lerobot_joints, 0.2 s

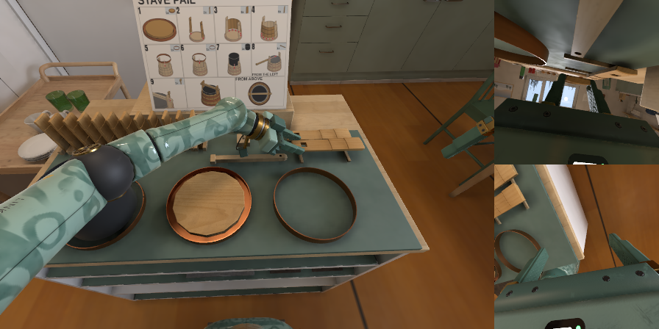R joints 74 91 -55 110 130 -107 63, 415 -467 180, 14 9 -98, -16 -98 -12, 110. L joints 77 3 -80 55 131 -49 128, 571 -159 63, 1 -87 -50, 100 1 0, 39. Torso joints 276. Base. Camera 167 -3 485, 62 -2 -78, -3 -100 0
{"right_j1.pos": 74.2, "right_j2.pos": 91.2, "right_j3.pos": -55.2, "right_j4.pos": 110.3, "right_j5.pos": 130.2, "right_j6.pos": -107.4, "right_j7.pos": 63.5, "right_grip.pos": 100, "left_j1.pos": 76.5, "left_j2.pos": 2.7, "left_j3.pos": -80.5, "left_j4.pos": 54.7, "left_j5.pos": 131.3, "left_j6.pos": -49.4, "left_j7.pos": 127.8, "left_grip.pos": 35, "t1.pos": 276.3, "forward.pos": 0.0, "left.pos": 0.0, "turn_left.pos": 0.0}

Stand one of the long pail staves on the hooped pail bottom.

{"right_j1.pos": 74.2, "right_j2.pos": 91.2, "right_j3.pos": -55.2, "right_j4.pos": 110.2, "right_j5.pos": 130.1, "right_j6.pos": -107.4, "right_j7.pos": 63.5, "right_grip.pos": 100, "left_j1.pos": 80.1, "left_j2.pos": 4.4, "left_j3.pos": -81.0, "left_j4.pos": 59.1, "left_j5.pos": 130.8, "left_j6.pos": -49.5, "left_j7.pos": 133.2, "left_grip.pos": 26, "t1.pos": 276.4, "forward.pos": 0.2, "left.pos": -0.2, "turn_left.pos": 0.0}
